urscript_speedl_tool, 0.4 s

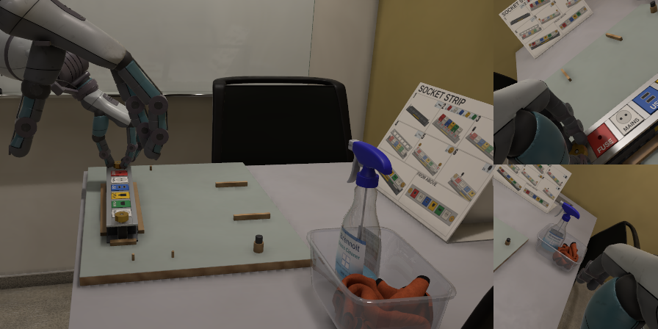R -173 174 599, 0 100 0, 97 0 24, 119, tips 21 -14 152, 30 130 154, 6 130 155. L -292 409 1257, 0 100 1, -100 0 -10, 13, tips 26 -40 153, 34 -74 155, 9 -73 153. Base. Camera 487, 1 31 95, 100 -5 0

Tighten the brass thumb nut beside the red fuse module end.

speedl(in_tool([0.000, 0.000, 0.000, 0.00, 0.00, 0.00]), a=5) # right
rq_move(0) # right
set_thumb([0.000, 0.000, 0.000]) # right
set_index([0.000, 0.000, 0.000]) # right
set_middle([0.000, 0.000, 0.000]) # right
speedl(in_tool([-0.001, 0.000, -0.003, -0.01, 0.01, 1.21]), a=5) # left
rq_move(255) # left
set_thumb([-0.007, 0.000, -0.001]) # left
set_index([0.000, 0.000, 0.000]) # left
set_middle([0.000, 0.000, 0.000]) # left
set_base([0.000, 0.000, 0.000])
